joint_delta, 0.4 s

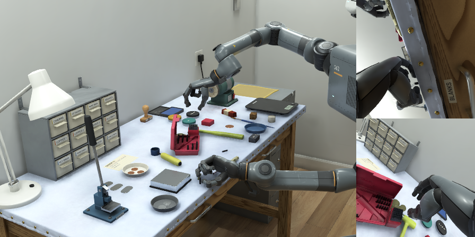R joints 75 89 -74 109 -129 63 -98, 613 -324 143, 24 -5 -97, 84 -49 24, 34, tips 17 22 123, 26 72 124, 6 72 125, -13 40 67. L joints 11 3 -18 80 -44 4 -16, 700 85 23, 96 18 -22, -25 90 -35, 12, tips 17 -27 108, 26 -66 109, 6 -44 75, -13 -40 66. Torso joints 549. Camera 1025 1454 760, -18 -92 -35, -98 20 -4

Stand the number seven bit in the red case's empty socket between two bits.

R499500500500499499500501t500500500i500500500m500500500r500500500 L593661329602727155624500t500500500i500500500m500500500r500500500
